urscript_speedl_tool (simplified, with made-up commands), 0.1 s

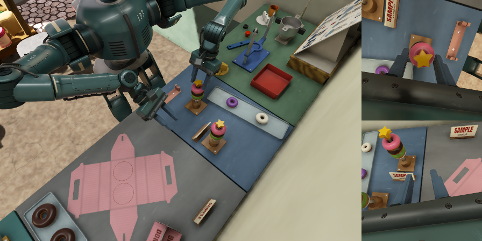R -33 628 359, 68 64 -36, -47 0 -88, 34. L 72 638 547, -18 96 -21, -74 0 67, 48. Base. Camera 1627, 0 86 50, 100 0 0

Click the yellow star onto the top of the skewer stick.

right: speedl(in_tool([0.000, 0.000, 0.000, 0.00, 0.00, 0.00]), a=5)
right: rq_move(176)
left: speedl(in_tool([0.007, 0.002, -0.048, 0.00, 0.00, 0.00]), a=5)
left: rq_move(143)
set_base([0.000, 0.000, 0.00])
